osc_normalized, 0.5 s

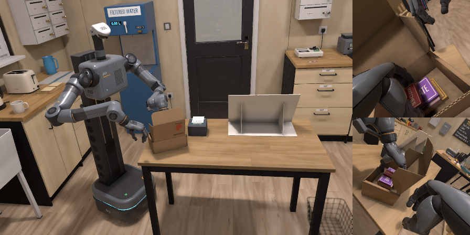R 535 -262 946, -6 8 -99, 78 62 0, 24, tips 17 26 123, 25 66 125, 6 67 125, -14 67 121. L 574 -66 870, 0 0 -100, -77 64 0, 61, tips 17 -8 124, 27 -86 125, 6 -85 124, -16 -86 121. Base. Camera 1503 -1241 1725, -52 73 -44, 83 54 -8

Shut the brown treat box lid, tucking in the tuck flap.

[0.000, 0.000, 0.000, 0.000, 0.000, 0.000, 0.51, 0.000, -0.001, 0.007, 0.000, 0.000, 0.000, 0.000, 0.000, 0.000, 0.000, 0.000, 0.000, -0.189, 0.121, 0.466, -0.036, -0.041, 0.012, -0.29, 0.000, 0.000, 0.000, 0.000, 0.000, 0.000, 0.000, 0.000, 0.000, 0.000, 0.000, 0.000, 0.000, 0.000, 0.000]
